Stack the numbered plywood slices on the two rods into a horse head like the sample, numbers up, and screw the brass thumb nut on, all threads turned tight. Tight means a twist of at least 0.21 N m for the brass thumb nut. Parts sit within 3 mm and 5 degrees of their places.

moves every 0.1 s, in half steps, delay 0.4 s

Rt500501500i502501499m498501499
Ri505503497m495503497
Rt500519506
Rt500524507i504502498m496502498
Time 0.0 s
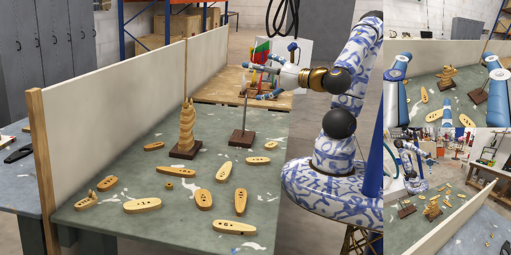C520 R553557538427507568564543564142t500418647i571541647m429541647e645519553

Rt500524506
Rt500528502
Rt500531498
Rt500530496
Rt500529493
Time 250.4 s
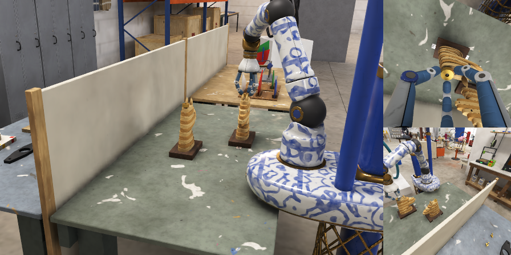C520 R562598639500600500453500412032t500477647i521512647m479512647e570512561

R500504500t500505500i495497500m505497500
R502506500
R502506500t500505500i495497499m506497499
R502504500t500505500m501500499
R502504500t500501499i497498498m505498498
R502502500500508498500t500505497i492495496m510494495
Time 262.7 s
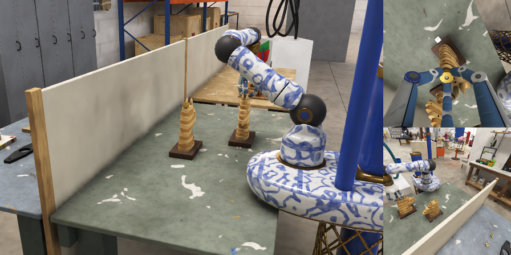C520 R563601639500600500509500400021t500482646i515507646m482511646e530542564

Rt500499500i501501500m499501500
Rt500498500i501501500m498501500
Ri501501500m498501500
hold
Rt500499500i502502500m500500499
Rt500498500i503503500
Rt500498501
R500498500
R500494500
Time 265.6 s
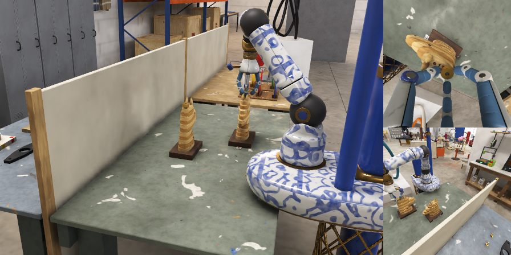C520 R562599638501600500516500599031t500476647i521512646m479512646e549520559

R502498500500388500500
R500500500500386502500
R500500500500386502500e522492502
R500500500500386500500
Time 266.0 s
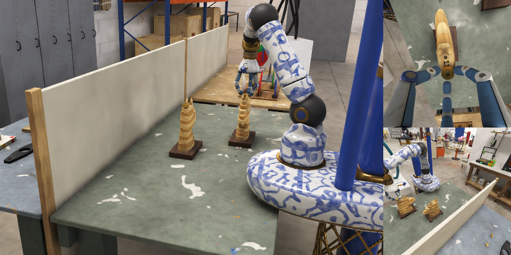C520 R562599638500600500442500582031t500476647i521512646m479512646e556516560

R500498498500386500500
R500498500500384502500
R500500500500386502500
R500500500500394500500
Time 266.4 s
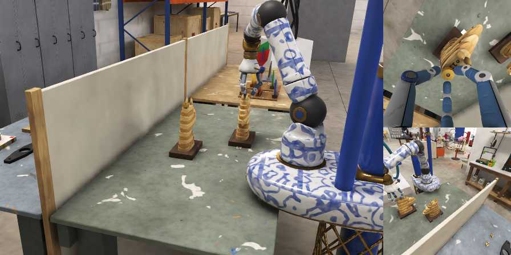C520 R563599638500600500400500498031t500476647i521512646m479512646e563513560

R500500500500434500500
R500502500
hold
hold
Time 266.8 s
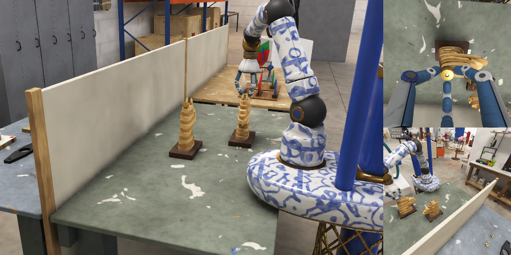C520 R563599638500600500437500422031t500476647i521512646m479512646e568512561

R500500500500500500500
hold
Rt500503500i498499501m501499501
R500502500t500506499i496498500m503498500
R500506500t500506500m504498500
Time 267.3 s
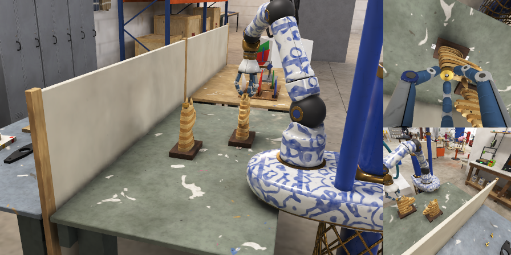C520 R562599638500600500453500411031t500476647i521512646m479512646e570512561

R500506500t500505500i495497500m505497500
Rt500499500i495498500m500500501
Ri495498500m499500500
R500502500t500507497i493496496m508495496
R500502500t500517493i484491490m520489489
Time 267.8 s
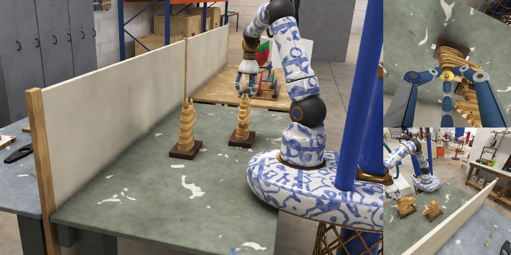C520 R562600639500600500453500412025t500481647i518510647m481511647e570512562

R500502500500508500500t500521491i478487485m525486486
R500500500500546500500t500519491m524487486
R500500500500586500500i479488486e477504496
R500500500500604498500i476489485m524484485
R500500500500610498500t500520489i473488482m526482482
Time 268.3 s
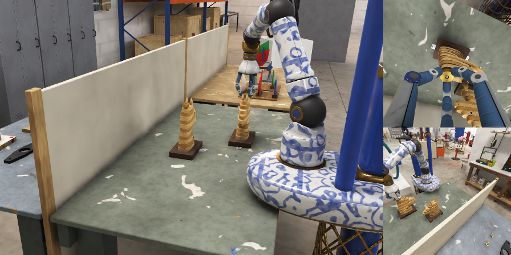C520 R563600638500600500453500412021t500482646i515508646m482510647e570512562

R500500500500610500500t500523487i470487479m528480479
R500500502500610500500t500524486i468486477m529479478
R500500502500608498500e472512499
R500500502500608498500i468487477
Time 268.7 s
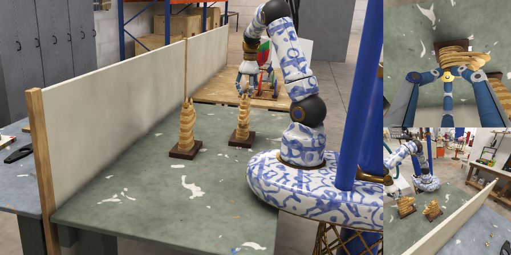C520 R563600638500600500414500449020t500484646i516507646m484512646e566513561

R500500504500610500500
R502500504500610500500e470514501
R502500504500608498500i468489478m528479478
R502500504500606498500
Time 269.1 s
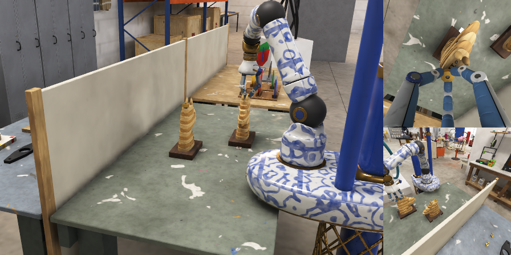C520 R562600638500600500402500520019t500484646i516507646m484512646e561514560

R504500504500586500500
R504500504500564500500e478514502
R506500503500554498500
R506500503500552498500i467490478m527478478
